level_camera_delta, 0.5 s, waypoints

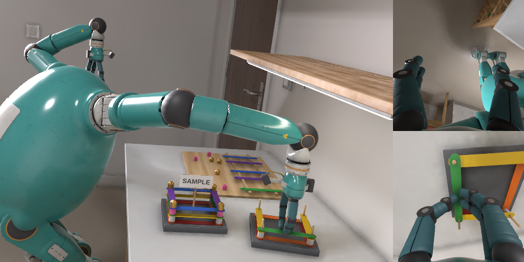R 283 475 979, 0 100 0, 10 0 100, 0, tips 0 -9 145, 12 8 147, -12 8 147. L -410 301 1837, 0 100 -1, 57 -1 -82, 126, tips 0 75 145, 12 -74 147, -12 -74 147. Base. Camera 537, 3 25 97, 99 -11 0

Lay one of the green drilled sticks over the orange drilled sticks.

R500502500500500500502t500498499i500503499m500503499 L500500500 B500500500
